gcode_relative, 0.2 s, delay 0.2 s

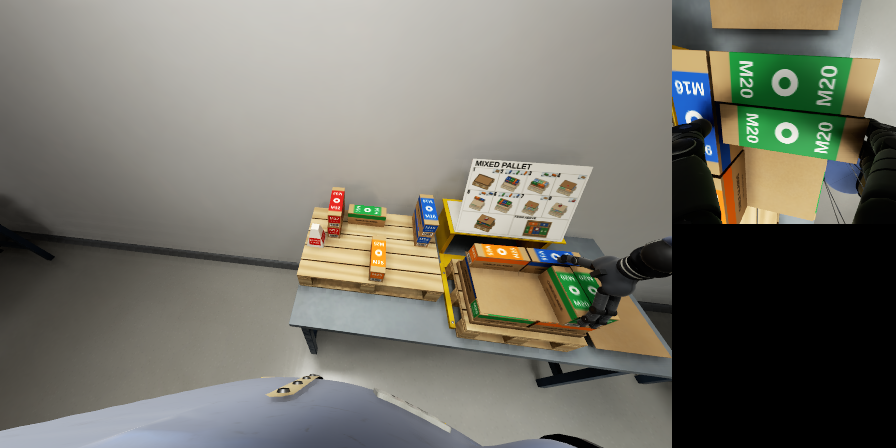R 611 -680 266, 15 0 -99, -99 -8 -15, 152, tips 0 -104 169, 15 105 169, -15 104 169. Base. Camera 131 5 995, 63 13 -76, 20 -98 -1

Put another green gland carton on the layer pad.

G91 G1 X-0.6 Y-0.2 Z21.5
M100 (thumb) 0.0 -0.9 -0.5
